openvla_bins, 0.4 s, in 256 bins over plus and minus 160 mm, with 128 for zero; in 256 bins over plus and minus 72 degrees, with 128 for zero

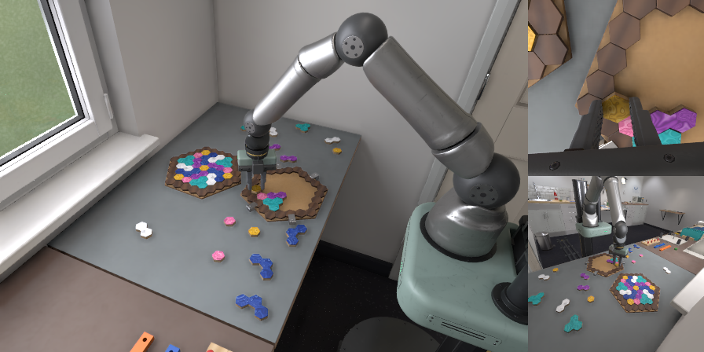R -24 29 1115, -3 79 62, 99 -4 11, 28. Base. Camera 748, 3 -79 -62

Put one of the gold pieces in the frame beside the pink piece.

130 131 129 128 128 128 45 128 128 128
